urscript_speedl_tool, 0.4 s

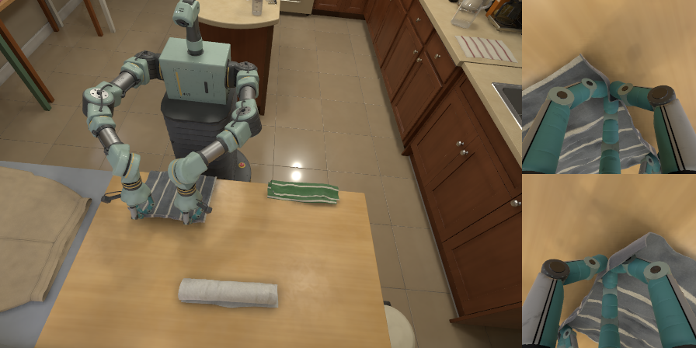R -365 940 465, -2 98 -21, 7 21 98, 0, tips 0 -10 144, 5 4 143, -6 5 143. L -188 940 452, -2 98 -20, -8 -20 -98, 1, tips 0 9 144, 7 -4 144, -8 -2 144. Base. Camera 1848, 6 82 58, 100 -7 0

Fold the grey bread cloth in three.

speedl(in_tool([0.001, -0.035, 0.009, 0.00, 0.00, 0.00]), a=5) # right
rq_move(229) # right
set_thumb([0.000, 0.000, 0.000]) # right
set_index([0.000, 0.000, 0.000]) # right
set_middle([0.000, 0.000, 0.000]) # right
speedl(in_tool([0.000, 0.034, 0.007, 0.00, 0.00, 0.00]), a=5) # left
rq_move(224) # left
set_thumb([0.000, 0.000, 0.000]) # left
set_index([0.000, 0.000, 0.000]) # left
set_middle([0.000, 0.000, 0.000]) # left
set_base([0.000, 0.000, 0.000])
